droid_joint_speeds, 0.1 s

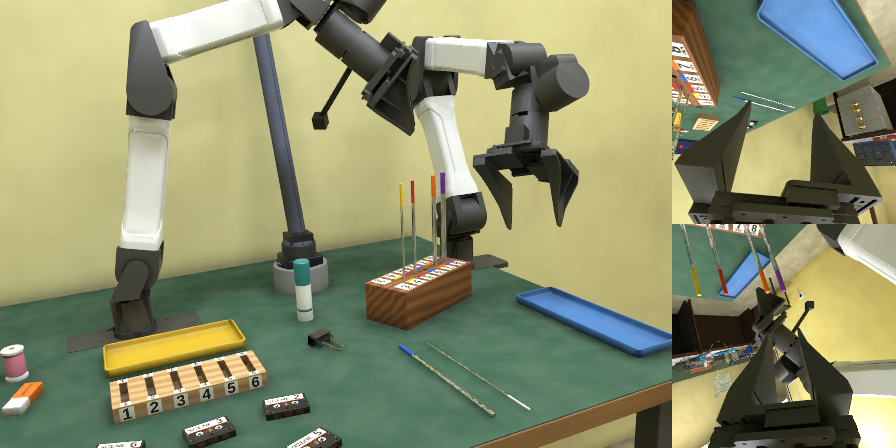R joints 78 12 64 55 99 20, 166 140 1069, 30 69 -65, -84 52 17, 31. L joints -1 -23 120 59 67 -59, 306 271 923, 38 -39 -84, 86 49 16, 73. Camera 987 -324 1137, -90 37 -23, 39 92 -6

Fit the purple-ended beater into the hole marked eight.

done
